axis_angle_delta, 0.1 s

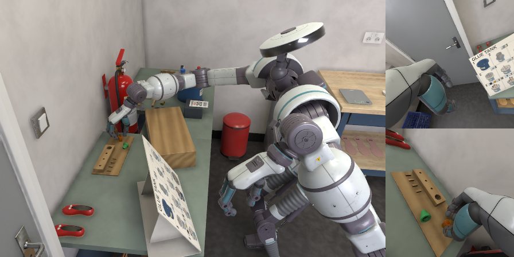R 875 -217 48, 0 0 -100, 94 34 0, 28, tips 21 34 153, 34 82 155, 9 82 155. L 417 593 383, 0 0 -100, -97 -26 0, 40, tips 21 -27 153, 30 -88 155, 6 -88 154. Base. Camera 605 1150 1006, -7 -83 -56, -100 7 3

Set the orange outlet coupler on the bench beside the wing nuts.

right position: 0.0 0.0 -1.1; rotation: 0.16 -0.99 0.02 0.2; gripper: 2.8; thumb: 0.0 0.0 0.1; index: -0.1 0.0 0.0; middle: 0.0 0.0 0.0
left position: 0.0 0.0 0.0; gripper: 4.1; thumb: 0.0 0.0 0.0; index: 0.0 0.0 0.0
base: 0.0 0.0 0.0
